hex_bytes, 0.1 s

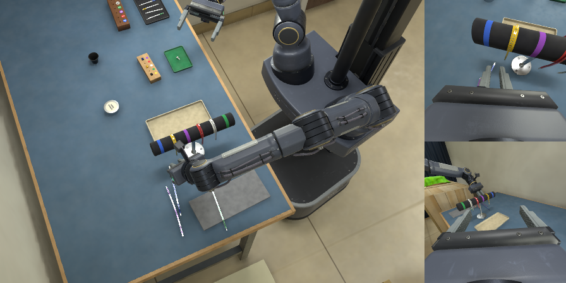R -27 1170 1025, -36 7 -93, -93 -4 35, 110. L -83 1295 593, -39 77 50, 82 5 57, 18. Camera 1402, 2 89 46, 100 -2 0

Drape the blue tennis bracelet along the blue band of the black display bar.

8008008008008008000007B77F28617D482B7EDD56
